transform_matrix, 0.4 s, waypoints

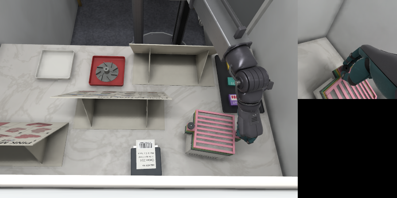R 866 201 195, 0 -1 -100, 96 27 0, 18, tips 15 31 122, 23 64 123, 6 66 122, -8 29 64, -17 31 56. Base. Camera 1035 -163 902, -40 4 -92, 4 100 3
matrix: -0.267 0.964 0.000 0.866 0.964 0.267 -0.007 0.201 -0.007 -0.002 -1.000 0.195; gripper: 0.018; thumb: 0.015 0.031 0.122; index: 0.023 0.064 0.123; middle: 0.006 0.066 0.122; ring: -0.008 0.029 0.064; little: -0.017 0.031 0.056
base: 0.000 0.000 0.000

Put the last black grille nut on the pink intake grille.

matrix: -0.267 0.964 -0.001 0.870 0.964 0.267 -0.007 0.201 -0.007 -0.003 -1.000 0.195; gripper: 0.004; thumb: 0.016 0.044 0.117; index: 0.023 0.057 0.121; middle: 0.006 0.060 0.120; ring: -0.008 0.029 0.062; little: -0.017 0.031 0.057
